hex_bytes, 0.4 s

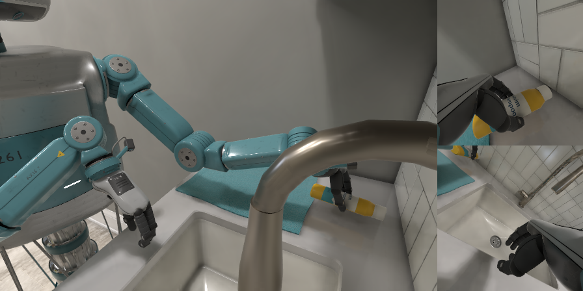R -172 381 381, 0 100 0, 76 0 -65, 36, tips 15 22 124, 21 72 125, 4 72 125. L 318 401 503, 35 91 -24, -56 1 -83, 45, tips 15 -17 124, 21 -77 125, 4 -77 125. Base. Camera 460, -1 43 90, 100 1 0

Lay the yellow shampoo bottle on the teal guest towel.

8008008008008008009F98008008008008008008008008005D877D65C692812B67AEA800800800800800800800800800800800800
